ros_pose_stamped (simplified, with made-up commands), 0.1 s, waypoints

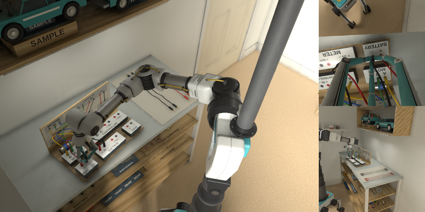R 609 -66 873, 0 0 -100, 93 36 0, 5, tips 0 -6 199, 10 7 199, -8 4 198. Base. Camera 180 654 2107, 9 -67 -73, -98 -17 4
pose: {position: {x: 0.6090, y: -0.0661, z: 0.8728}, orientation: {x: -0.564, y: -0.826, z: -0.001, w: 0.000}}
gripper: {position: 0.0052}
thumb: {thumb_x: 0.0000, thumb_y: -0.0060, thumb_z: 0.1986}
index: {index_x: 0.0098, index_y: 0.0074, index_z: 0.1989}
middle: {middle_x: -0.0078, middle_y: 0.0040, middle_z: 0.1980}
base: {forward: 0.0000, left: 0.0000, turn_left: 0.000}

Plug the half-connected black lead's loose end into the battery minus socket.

pose: {position: {x: 0.6079, y: -0.0676, z: 0.8637}, orientation: {x: -0.563, y: -0.826, z: 0.000, w: -0.008}}
gripper: {position: 0.0131}
thumb: {thumb_x: 0.0000, thumb_y: 0.0121, thumb_z: 0.1916}
index: {index_x: -0.0152, index_y: -0.0085, index_z: 0.1880}
middle: {middle_x: 0.0142, middle_y: -0.0080, middle_z: 0.1880}
base: {forward: -0.0001, left: -0.0005, turn_left: 0.000}
